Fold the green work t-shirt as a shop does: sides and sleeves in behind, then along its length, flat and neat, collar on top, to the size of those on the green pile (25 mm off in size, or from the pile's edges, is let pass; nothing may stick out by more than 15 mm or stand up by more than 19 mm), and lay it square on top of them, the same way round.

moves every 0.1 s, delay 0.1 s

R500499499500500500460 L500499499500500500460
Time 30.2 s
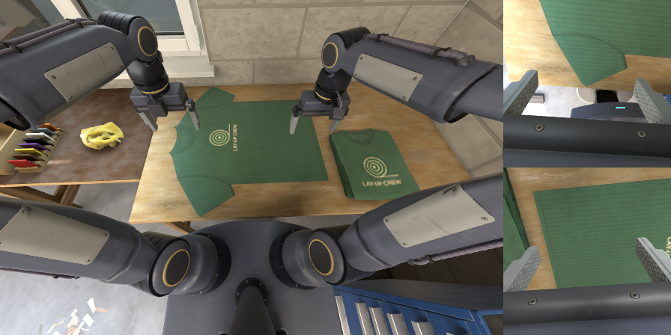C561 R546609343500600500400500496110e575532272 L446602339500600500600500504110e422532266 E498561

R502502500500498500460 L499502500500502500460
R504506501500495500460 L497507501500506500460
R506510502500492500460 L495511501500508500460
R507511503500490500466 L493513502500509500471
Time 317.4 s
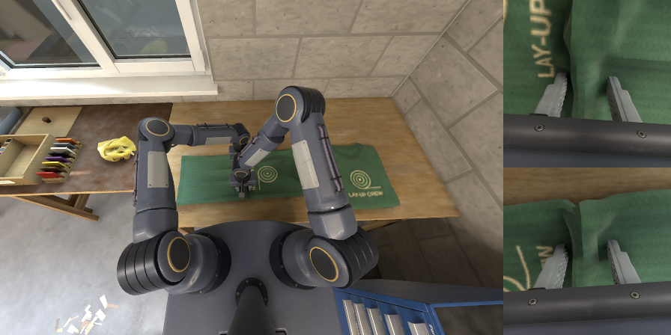C561 R491705334500600500400500492045e528577332 L488705370500600500400500491045e429608336 E498561

hold
R501502499500500500497 L500502499500500500497
hold
R501501499499500500497 L500503498500500500497
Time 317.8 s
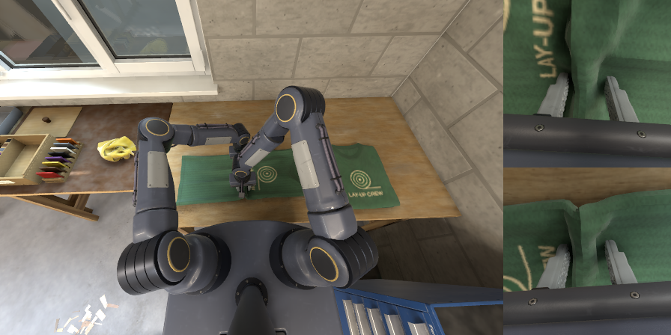C561 R491705334500600500400500492041e528577332 L489705370500600500400500491041e429608336 E498561

hold
R501502499500500500497 L499502499500500501497
hold
R500502498500500500497 L500503499500500500497
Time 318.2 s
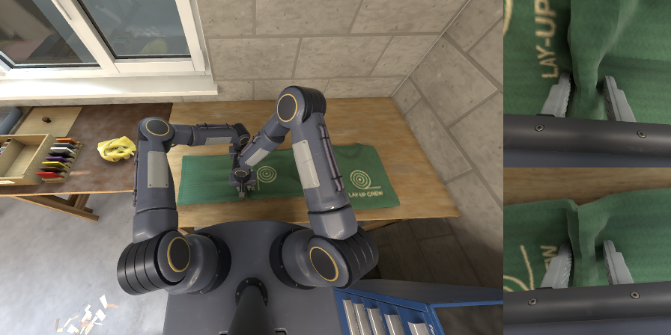C561 R491705334500600500400500492036e528578333 L488705370500600500400500491036e429608336 E498561

hold
R501502499500500500497 L500502498499500500497
hold
R501502499500500500497 L500503499500500500497
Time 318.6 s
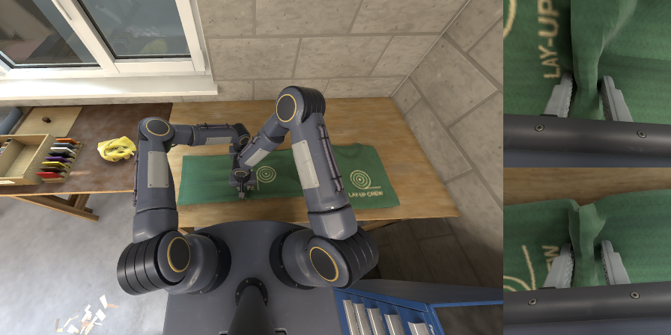C561 R491705334500600500400500492031e528578332 L488705370500600500400500491032e429608336 E498561

hold
R501502499500500500497 L499502498500500500497
hold
R501502499500500500497 L500503499500500500497
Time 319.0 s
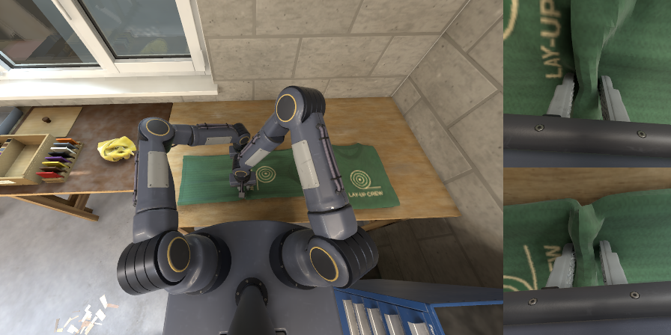C561 R491705334500600500400500492028e528578332 L488705370500600500400500491028e429608336 E498561

hold
R501502498500500500497 L500502499500500501497
hold
R501502499500500500497 L500503498500500500497
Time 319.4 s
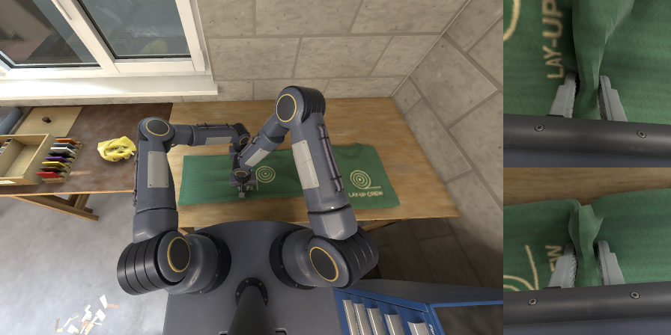C561 R491705334500600500400500492024e528577332 L489705370500600500400500491024e429608336 E498561

hold
R501502499499500500497 L499503499500500500497
hold
R501502499500500500497 L500503498500500500497
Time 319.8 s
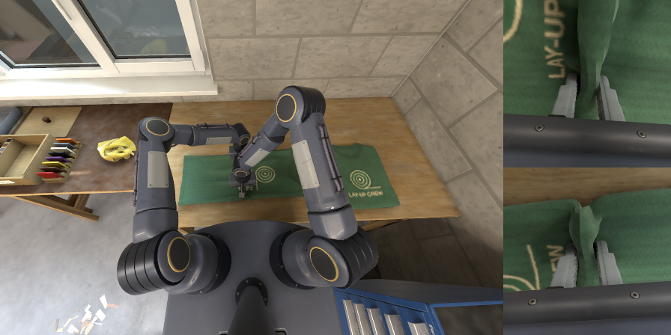C561 R491705334499600500400499492021e528578332 L489705370500600500400500491022e429608336 E498561

hold
R501502498500500499497 L499503498499500500497
hold
R501502499500500500497 L499503499500500501497
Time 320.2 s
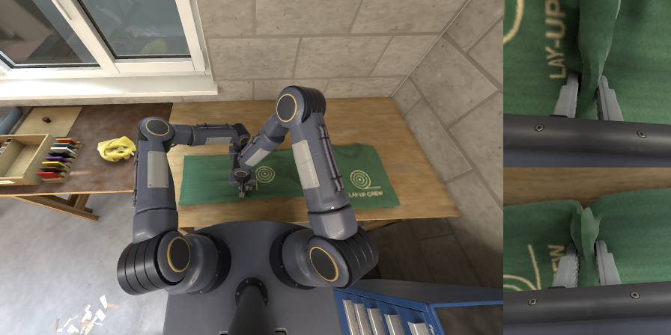C561 R491705334499600500400499492019e528577332 L489705370500600500400501491019e429608336 E498561

hold
L500503498500500500497
hold
R501502498500500500497 L499503499500500500497
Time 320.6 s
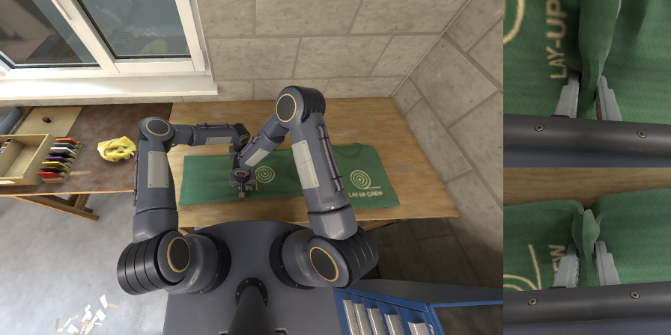C561 R491705335500600500400500492018e528577332 L489705370500600500400500491017e429608336 E498561

hold
L499503498500500501497
R501502499499500500497
L499503499500500500497
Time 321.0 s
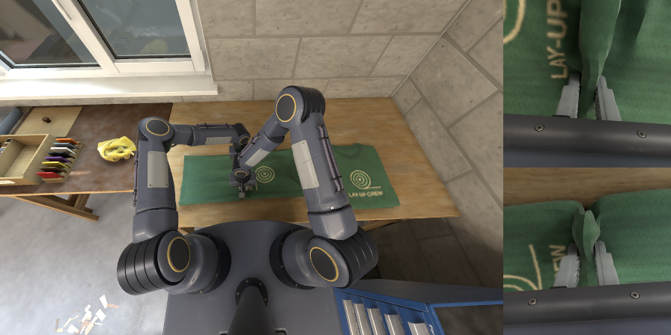C561 R491705334499600500400500492017e528577332 L489705370501600500400501491016e429608336 E498561

hold
R500502498500500499497 L499503498500500500497
hold
R501502499500500500500
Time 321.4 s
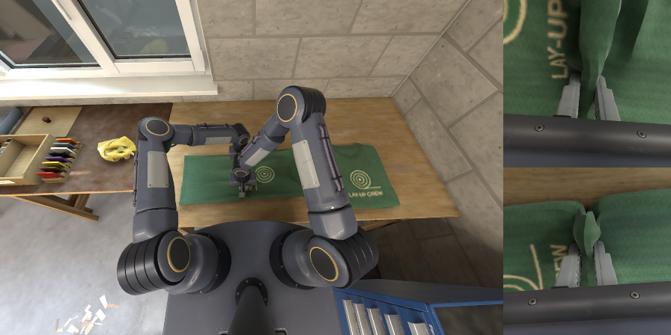C561 R491705334500600500400500492014e528578332 L488705370501600500400501491015e429608336 E498561

R501502499500500500497
hold
R500502499500500500497 L499503499499500501497
hold
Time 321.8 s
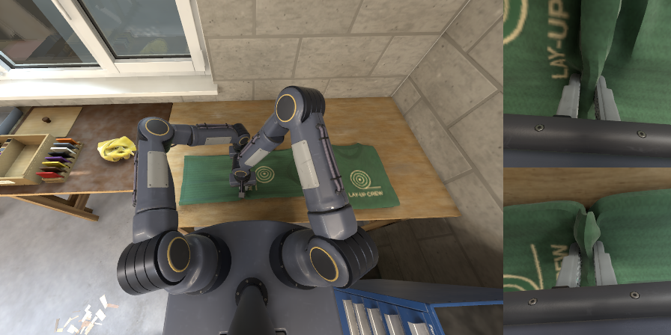C561 R491705334500600500400500492013e528577332 L488705370501600501400501491015e429608336 E498561

R501502499500500500497
hold
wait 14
R500502498500500500494 L499503498500500500493
R500502498500500500494 L499503498500500500493
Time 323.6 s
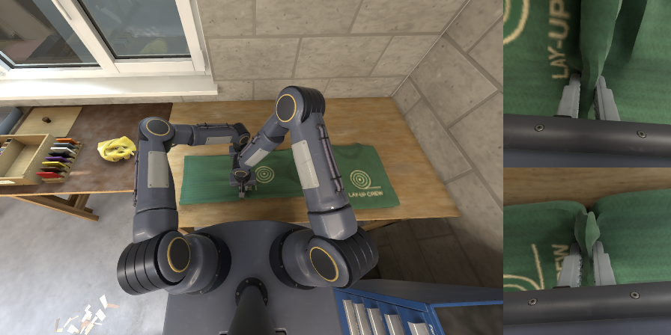C561 R491705334500600500400500492012e528577332 L488705370500600500400500491014e429608336 E498561

R501502499500500500494 L499503499500500501493
R501502499
L499503499500500500495
L499503499500500500495
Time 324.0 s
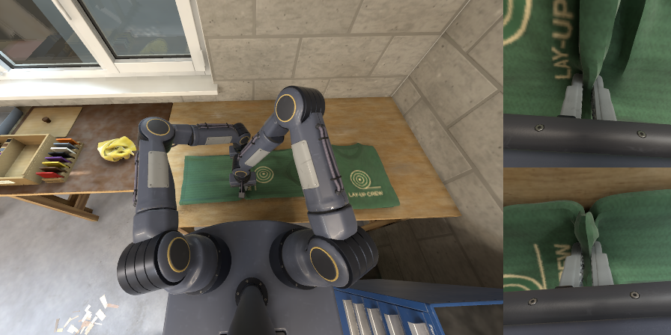C561 R491705334500600500400500492009e528577332 L488705370500600500400500491009e429608336 E498561

L499503499500500500495
hold
hold
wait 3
R501498499 L499499498e499502500
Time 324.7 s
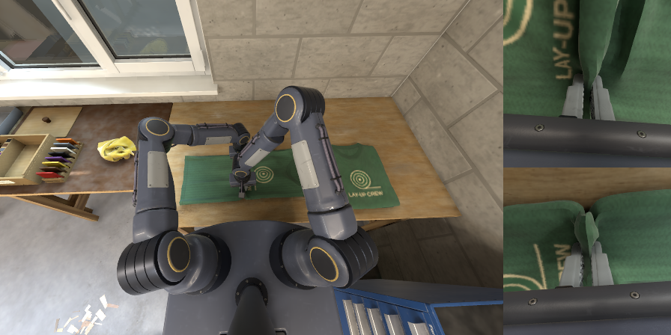C561 R491705334500600500400500492009e528577332 L489705370501600500400501491007e429608336 E498561

R501495499e507499502 L499496498e498501500
R500492499e509497501 L500493499e499498500
R500489499e507494499 L500489499e499495500
R501487498e506492498 L500487499e499493499
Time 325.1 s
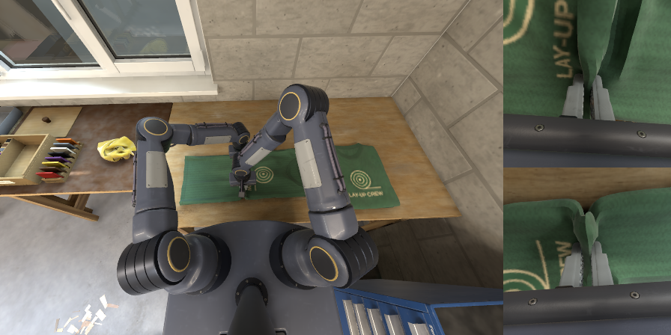C561 R491703334500600500400500492009e530576332 L488704370500600500400500491007e428608336 E498561

R501487498e507493498 L500487499e499493499
R500487499e507493498 L501486499e499493499
R500486499e507492498 L501485499e499493499
R500484500e508491497 L500483500e499492499
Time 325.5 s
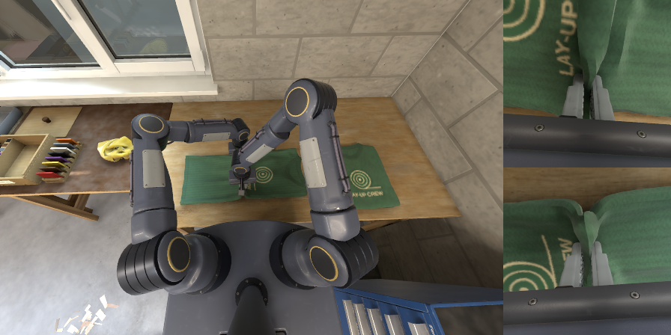C561 R491697334500600500400500492009e533573331 L488697370500600500400500491007e427604335 E498561

R500484499e508491496 L500484499e499492499
R500482499e509490496 L500483499e499491498
R501482499e509490496 L500481499e499491498
R501482499e510490496 L501481499e499491498
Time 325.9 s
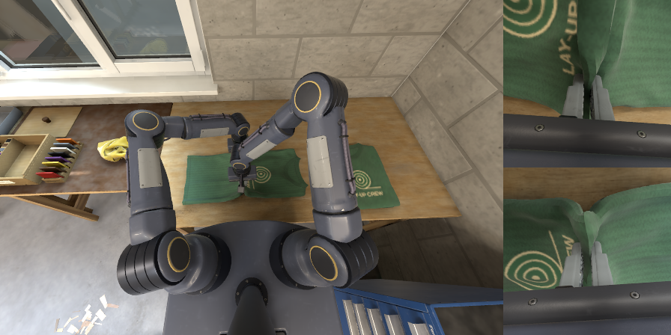C561 R491689334500600500400500492009e536568329 L488690370500600500400500491007e426600334 E498561

R501481499e510490495 L500481499e499491498
R500480499e510490495 L500480499e499490498
R500480499e509490494 L501479499e499490498
R500480500 L501479499e499492498
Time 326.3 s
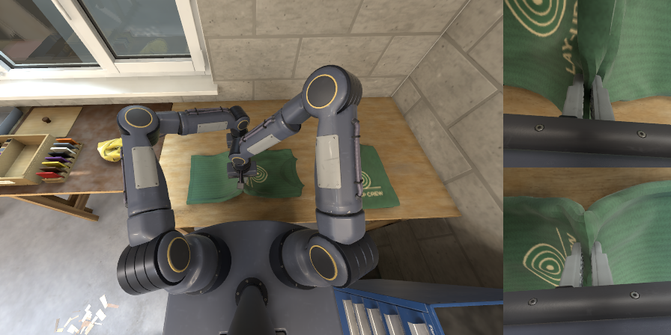C561 R491681334500600500400500492009e540563326 L488681370500600500400500491007e425595333 E498561

R500479499 L500479499
R501478499 L500478499
R500478499 L500478499
R500478499 L500478499
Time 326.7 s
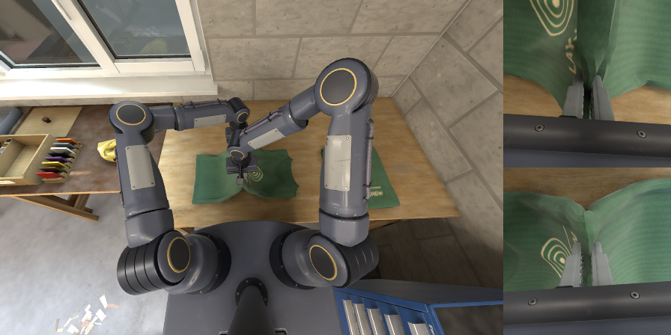C561 R491672334500600500400500492009e544558323 L488672370500600500400500491007e424590332 E498561

R500478499 L500477500
R501477499 L501477500
R501478499 L500478499
R500477499 L500477499
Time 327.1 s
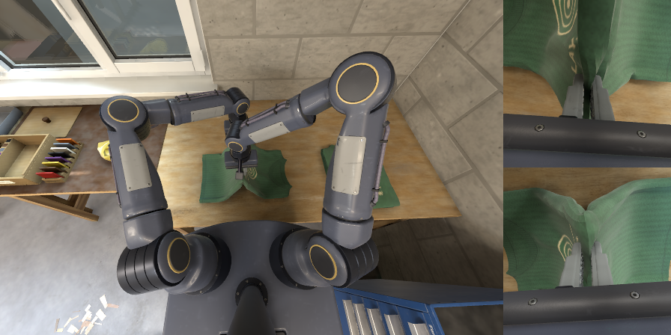C561 R491662334500600500400500492009e548553319 L488663370500600500400500491007e424585330 E498561

R500477499 L500476499
R500477499 L501477499e500493497
R500478500 L500478499e500494498
R500477500 L500478499e501492497
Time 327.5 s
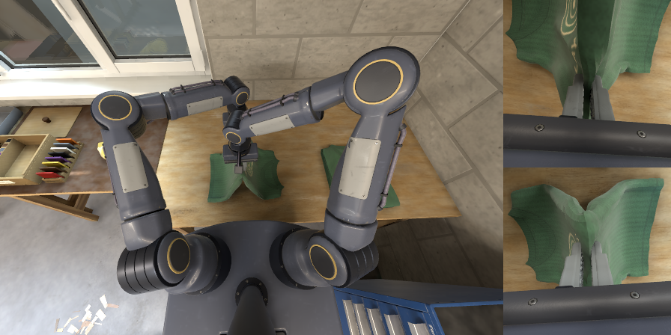C561 R491652334500600500400500492009e551549314 L488653370501600500400501491007e424580328 E498561

R500478499 L500477499e502491497
R501479498 L501477499
R500478499 L501478499
R500479499 L500479499
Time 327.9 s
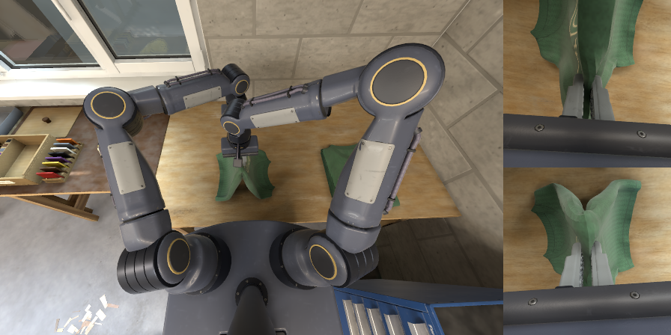C561 R491644334500600500400500492009e554546310 L488644370500600500400500491007e424576326 E498561

R500479499 L500479499
R500480499e507498496 L500480499
R501480499e506499496 L500480499
R501481499 L500481499
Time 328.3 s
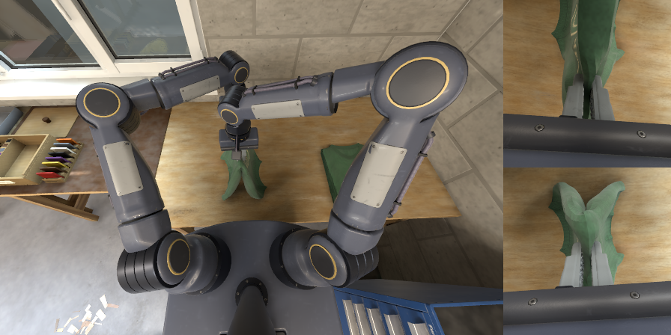C561 R491634334500600500400500492009e557543307 L488634370500600500400500491007e424572325 E498561

R500481499 L500481499
R501483499500499500500 L500483499
R501483500 L500483499500499500500
R501484500500498500500 L500484499
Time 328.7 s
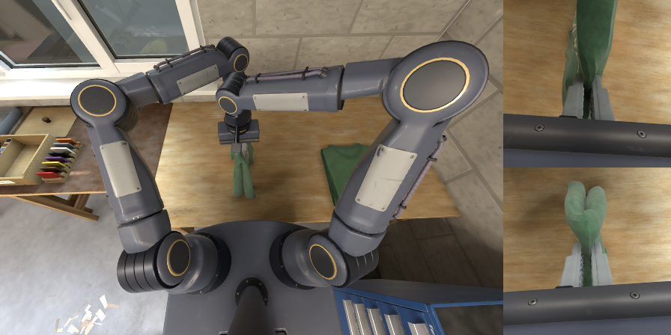C561 R491626334500600500400500491009e559541304 L488627370500600500400500491007e425569323 E498561

R502485500 L500484500500499500500
R502486500500499500500 L500485500500498500500
R502487500500499500500 L500487499
R502487499500498500500 L500488499500499501500
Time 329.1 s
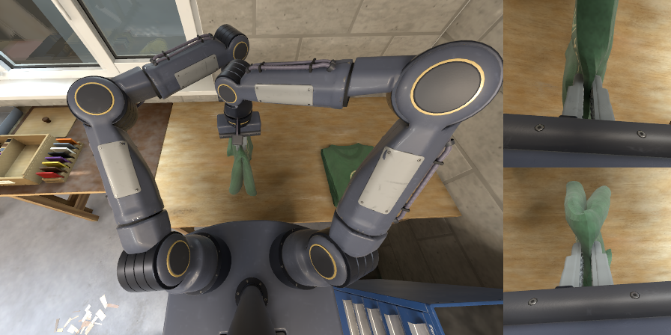C561 R492620335500600500401500489009e560540302 L488620370500600500401500488007e427566322 E498561

R501488500 L500488500500499501500e503500501
R502490500500499500500 L500489500501498500500
R501492499 L499492500
R500495499500499500500 L500495499
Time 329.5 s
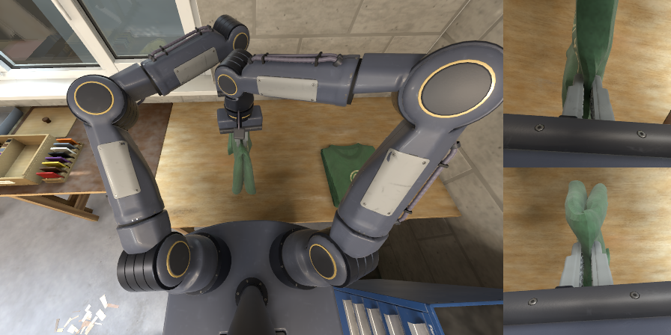C561 R493616335500600500401500487009e561539300 L488616371500600500401500486007e427565322 E498561

R500498499
hold
hold
hold
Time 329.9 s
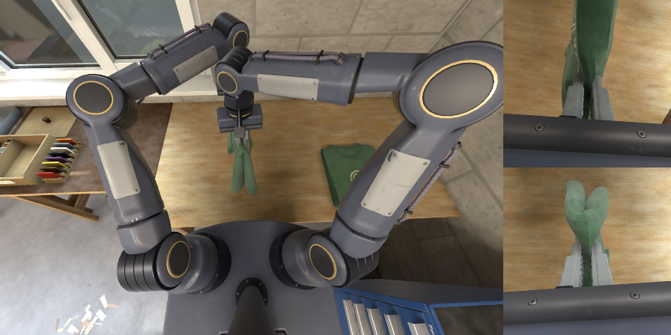C561 R493615335500600500401500486009e561539300 L488615371500600500401500486007e428565321 E498561

hold
hold
hold
hold
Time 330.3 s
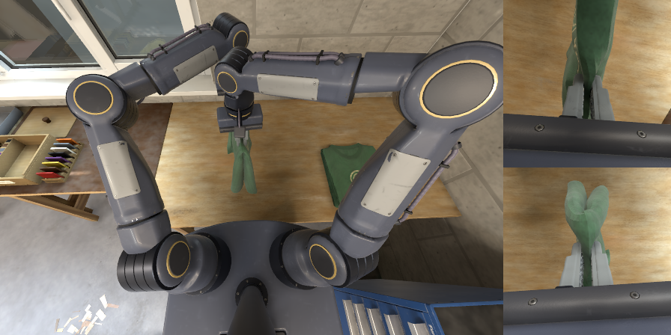C561 R493615335500600500401500486009e561539300 L488615371500600500401500486007e428565321 E498561

hold
hold
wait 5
R501498500500498499500 L499498500500498499500
R503497502500497499500 L498497501500496499500
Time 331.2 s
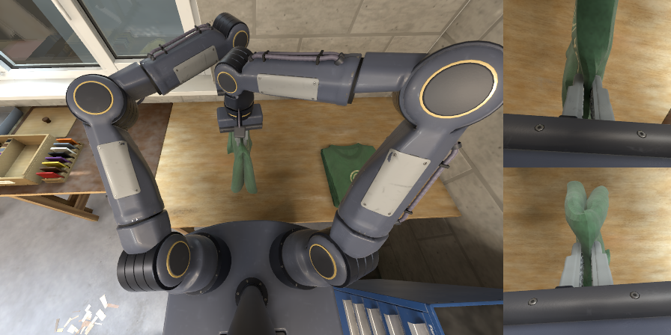C561 R493615335500600500401500486009e561539300 L488615371500600500401500486007e428565321 E498561

R503497503500496499500 L498497502500496499500
R504497503500495499500 L498497502500496499500
R505497504501494498500 L497496503501494498500
R505497505501494498500 L497496503501494498500
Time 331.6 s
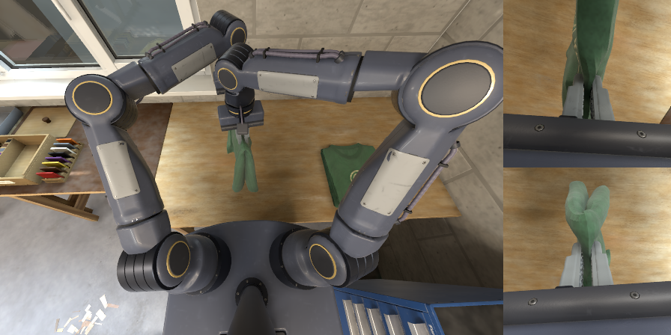C561 R494614337501600500402501480008e561540301 L487614372502600500402501481007e427565321 E498561

R504496505501494498500 L497496503500494498500
R505496506500493498500 L497496503500493498500
R506496507500492498500 L497496504501492498500
R507496507501492498500 L497496504501492498500
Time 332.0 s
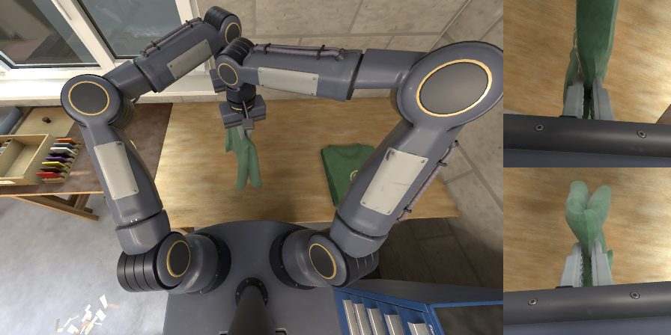C561 R496613340504600501404504471008e561540302 L486613374505600501404505471007e426564320 E498561

R507495508502492498500 L497495504501492498500
R507495508501492498500 L497495504501491498500
R507496510501491497500 L497495505502490498500
R507497511502490497500 L497496505502491498500
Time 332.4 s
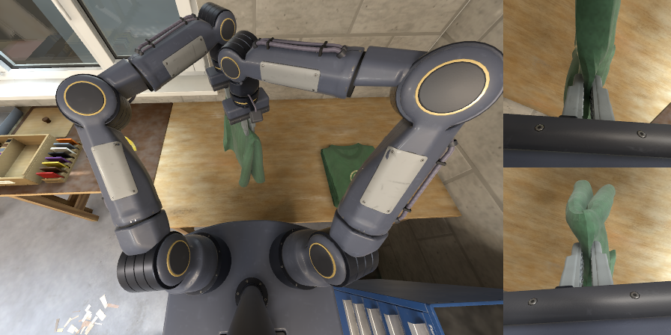C561 R498611343506600503408507461008e562541302 L484611376507600503408507461007e425564320 E498561

R508497511502490497500 L497496505501490497500
R508496511502490497500 L497497505501490497500
R508496513502489498500 L497497506502490497500
R508497513502489498500 L497497506502489498500
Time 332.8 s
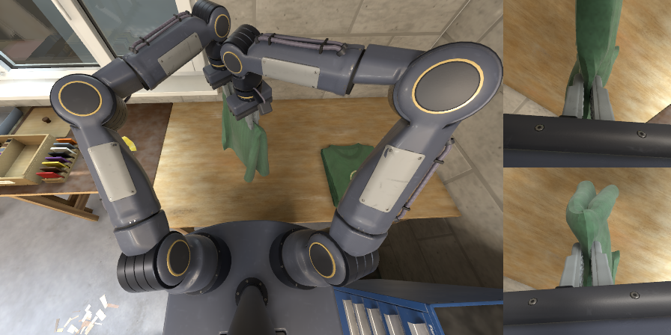C561 R502610349511599507416512447008e562541303 L483610379511599506417512446007e424563318 E498561

R509498514502489497500e503505507 L498497506503489498500
R509498515502489497500 L499497506503489497500e497501499
R509497516503489497500 L498497506503488497500e497502500
R508497516503488497500 L498497506503488497500
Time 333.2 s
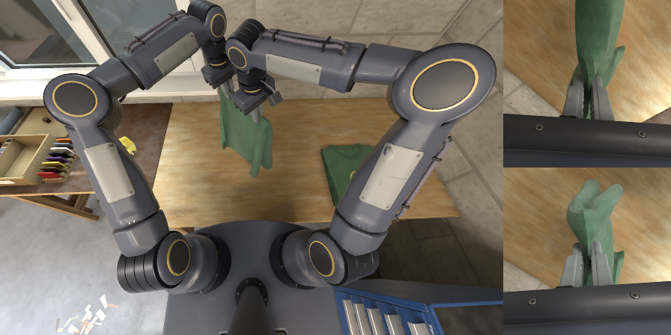C561 R506609356513599511427517434008e563543305 L482609382513598512427517434007e422562317 E498561

R509497517503488498500 L499497506503488498500
R509498518503488498500 L500498506503488498500
R510498519504488498500 L501497507503488497500
R509498519504488498500 L500497506503488498500
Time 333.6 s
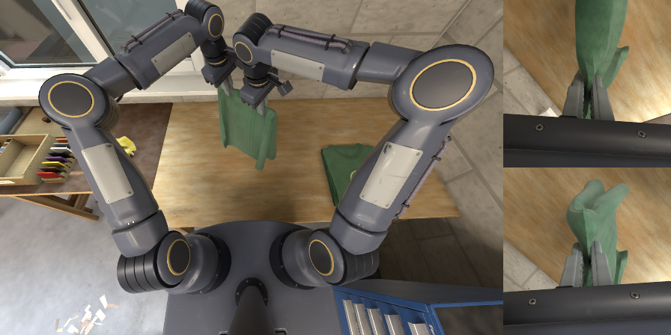C561 R509608363514598517439522424008e565544307 L481608385514598517439522424007e422561316 E498561

R509497520504488498500 L500498507504488498500
R508498520504488498500 L502498506504488498500
R508498520504488498500 L502498506504488498500
R509498520504487498500 L502498506504488498500
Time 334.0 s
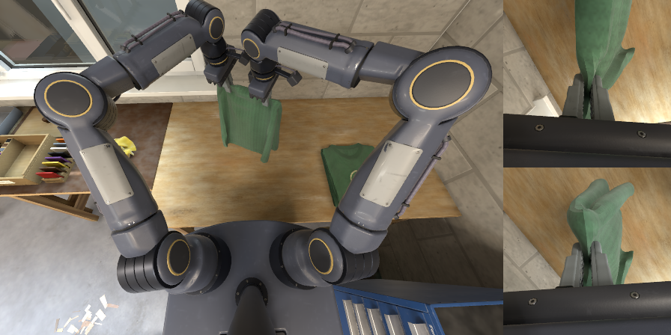C561 R513607373513596525456528415008e566545308 L482608389513596526457529414007e422560315 E498561

R508498520504487498500 L503498506504488499500
R508499520504488498500 L503498506504487499500
R507499521504488499500 L503498506504487499500
R507499520504488500500 L503498506504488499500
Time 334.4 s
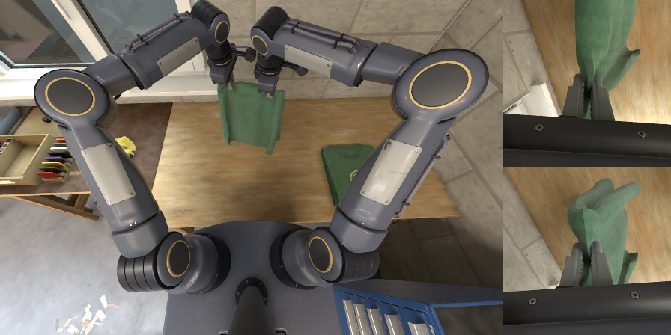C561 R517607382510594533474534410008e568547309 L483607392509594533474534410007e424558315 E498561

R506499519504488500500 L503499505504489499500
R506499520504489499500 L504499505504489500500
R505499519504489499500e507509509 L504499505503489500500
R505499518504489500500 L504499505503489500500e509502505
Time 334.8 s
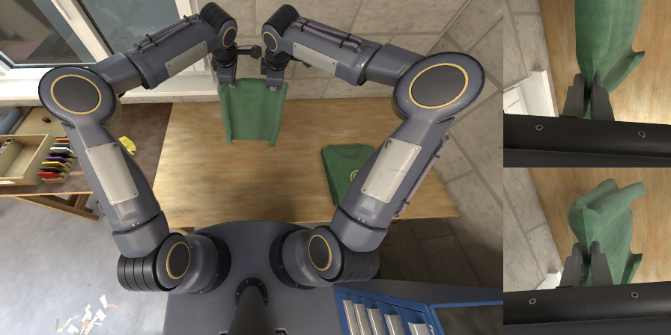C561 R519607390505592538488538408008e571550311 L484607395505592539489539409007e428556315 E498561

R505499518504489500500 L504499505504489500500
R504499518504489500500 L505499505504489500500
R503499518504490500500 L504499504503489500500
R503499517503490501500 L505499504503490500500
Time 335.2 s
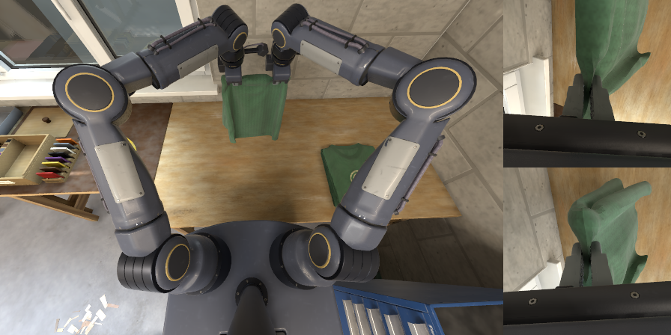C561 R522607400497590544506544410008e574554314 L486607398497590544506544411007e433557316 E498561

R503498516503490501500 L505499505503490500500
R503499515503491500500 L505499504503491501500
R502499515503491500500 L504499503503491501500
R502499515503491501500 L505499504503491501500
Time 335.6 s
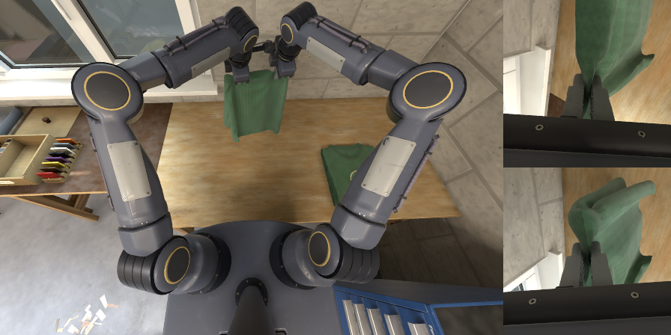C561 R523607408490588547518548414008e576557317 L488607400490588547519548414007e438557317 E498561

R502499514503492501500 L505499504503492501500
R502499513503492501500 L505499503503492501500
R501498512503492501500 L504498504503492500500
R501499511503493501500 L504499503502493500500
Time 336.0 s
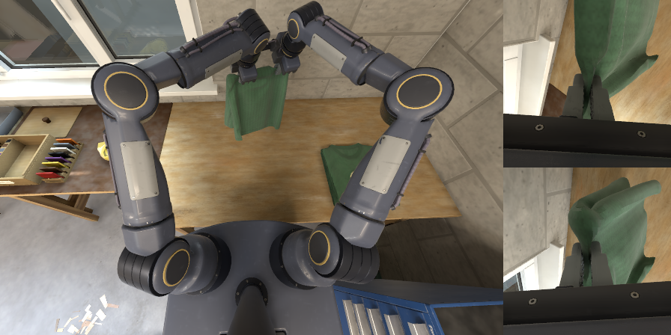C561 R524607415483586548528551419008e577562320 L490607402482585549529552419007e445558319 E498561

R501499510502494500500 L503500502502494501500
R500499509502494500500 L503499503502494501500
R499499508502494501500 L504499502502494501500
R501499508502495501500 L503499502501495501500
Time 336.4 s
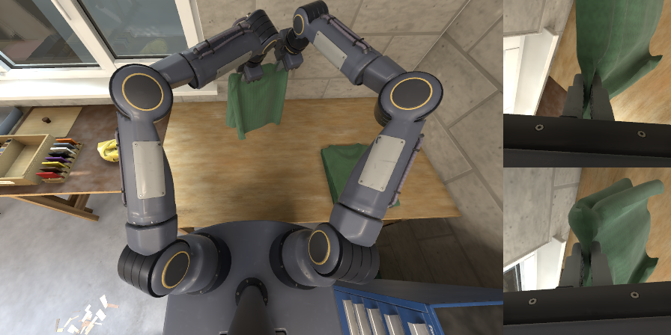C561 R525607420477584549536554424008e577566323 L493607404477584549536554424007e450559320 E498561

R501499507502496501500 L503499502501496500500
R500498505501496500500 L502499501501496500500
hold
L500499499
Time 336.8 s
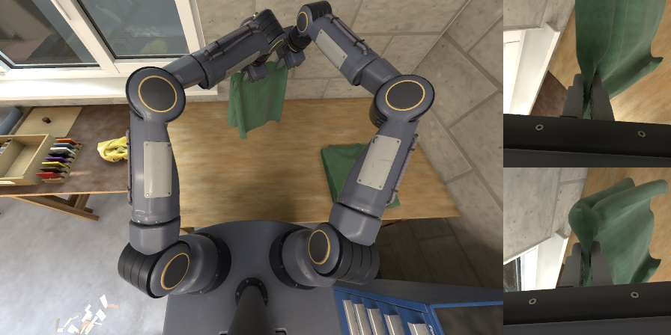C561 R525607423473583549540556428008e576569325 L494607406473583548541556427007e455561321 E498561

R499499498
hold
hold
hold
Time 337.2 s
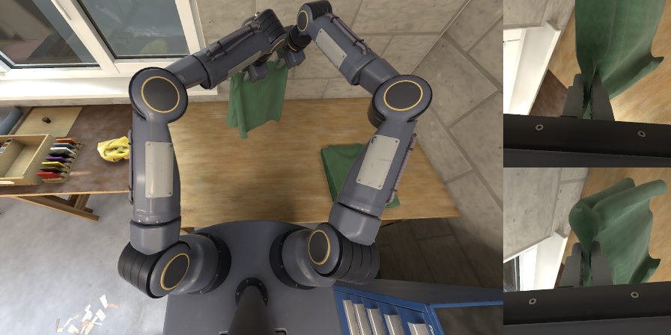C561 R525607423473583548541556428008e576569325 L494607406472583548541556428007e455561321 E498561

L498499498
R498498498
L498499499
hold
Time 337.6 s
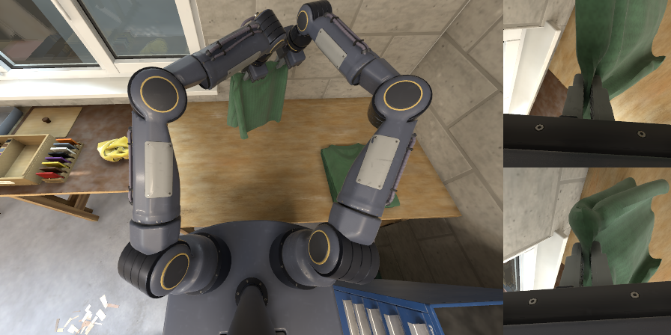C561 R525607423473583548541556428008e576569325 L494607406472583548541556428007e455561321 E498561

hold
hold
hold
hold
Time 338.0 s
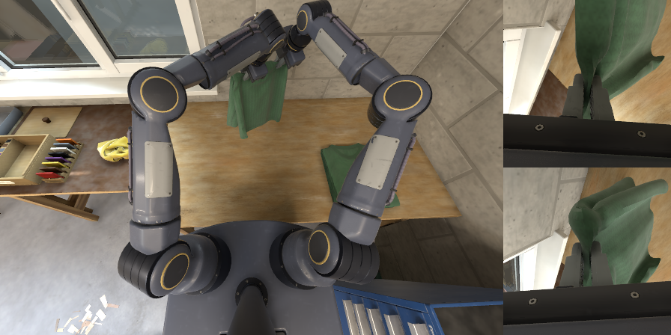C561 R525607423473583548541556428008e576569325 L494607406472583548541556428007e455561321 E498561

hold
hold
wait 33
R499499499500500501500
R499501499499500502500 L499497498499500502500
